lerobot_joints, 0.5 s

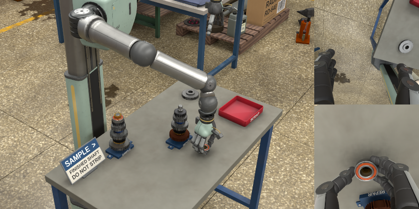R joints 89 20 -125 55 -59 19 -115, 655 -251 847, -1 1 -100, -42 -91 0, 41, tips 0 -31 144, 23 16 146, 0 28 147, -23 19 147. L joints 141 64 -136 113 -84 20 -139, 452 403 1106, 0 0 -100, 0 -100 0, 126, tips 0 76 145, 23 -74 147, 0 -74 147, -23 -74 147. Torso joints 792. Base. Camera 1087 -1655 2048, -35 75 -56, 91 43 0
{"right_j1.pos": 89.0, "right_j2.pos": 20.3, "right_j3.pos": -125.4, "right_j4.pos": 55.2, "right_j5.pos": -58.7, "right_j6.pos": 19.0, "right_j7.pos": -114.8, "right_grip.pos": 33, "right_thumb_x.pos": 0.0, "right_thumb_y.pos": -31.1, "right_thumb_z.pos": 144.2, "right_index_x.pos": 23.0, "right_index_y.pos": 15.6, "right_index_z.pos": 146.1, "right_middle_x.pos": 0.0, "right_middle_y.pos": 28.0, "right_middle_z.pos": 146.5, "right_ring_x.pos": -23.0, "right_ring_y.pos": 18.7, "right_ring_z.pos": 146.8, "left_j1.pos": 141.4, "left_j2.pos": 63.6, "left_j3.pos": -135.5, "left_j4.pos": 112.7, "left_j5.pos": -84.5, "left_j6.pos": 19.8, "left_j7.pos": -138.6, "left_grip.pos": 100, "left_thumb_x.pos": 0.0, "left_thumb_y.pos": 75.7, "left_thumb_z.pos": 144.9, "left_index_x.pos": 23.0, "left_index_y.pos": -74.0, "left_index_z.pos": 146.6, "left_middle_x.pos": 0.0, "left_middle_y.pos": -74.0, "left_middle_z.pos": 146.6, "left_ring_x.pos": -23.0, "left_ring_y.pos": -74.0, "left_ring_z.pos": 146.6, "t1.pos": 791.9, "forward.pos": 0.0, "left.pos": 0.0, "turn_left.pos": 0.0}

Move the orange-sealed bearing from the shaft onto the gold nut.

{"right_j1.pos": 88.8, "right_j2.pos": 20.3, "right_j3.pos": -125.4, "right_j4.pos": 55.2, "right_j5.pos": -58.6, "right_j6.pos": 19.0, "right_j7.pos": -114.8, "right_grip.pos": 92, "right_thumb_x.pos": 0.0, "right_thumb_y.pos": -72.2, "right_thumb_z.pos": 146.3, "right_index_x.pos": 23.0, "right_index_y.pos": 92.5, "right_index_z.pos": 136.6, "right_middle_x.pos": 0.0, "right_middle_y.pos": 70.5, "right_middle_z.pos": 147.9, "right_ring_x.pos": -23.0, "right_ring_y.pos": 98.2, "right_ring_z.pos": 132.7, "left_j1.pos": 141.4, "left_j2.pos": 63.5, "left_j3.pos": -135.5, "left_j4.pos": 112.6, "left_j5.pos": -84.5, "left_j6.pos": 19.9, "left_j7.pos": -138.6, "left_grip.pos": 100, "left_thumb_x.pos": 0.0, "left_thumb_y.pos": 75.7, "left_thumb_z.pos": 144.9, "left_index_x.pos": 23.0, "left_index_y.pos": -74.0, "left_index_z.pos": 146.6, "left_middle_x.pos": 0.0, "left_middle_y.pos": -74.0, "left_middle_z.pos": 146.6, "left_ring_x.pos": -23.0, "left_ring_y.pos": -74.0, "left_ring_z.pos": 146.6, "t1.pos": 791.7, "forward.pos": 0.1, "left.pos": 0.1, "turn_left.pos": 0.0}
